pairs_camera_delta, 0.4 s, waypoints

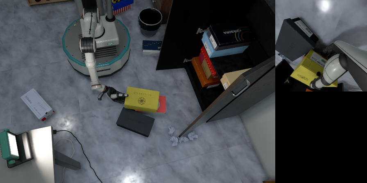R -99 65 1760, 99 15 -2, -5 44 90, 123, tips 22 -6 177, 30 139 178, 6 139 178, -18 140 172, -39 138 150. Base. Camera 1747, 5 -43 -90

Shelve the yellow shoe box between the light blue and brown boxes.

position x=+42 y=+7 z=-1 rotation rx=+0.0 ry=-0.1 rz=+0.1 grip=-1 index index_x=+0 index_y=+0 index_z=+0 middle middle_x=+0 middle_y=-1 middle_z=+0 ring ring_x=+0 ring_y=+0 ring_z=+0 little little_x=+0 little_y=+1 little_z=+0 | base forward=+0 left=+0 turn_left=+0.0
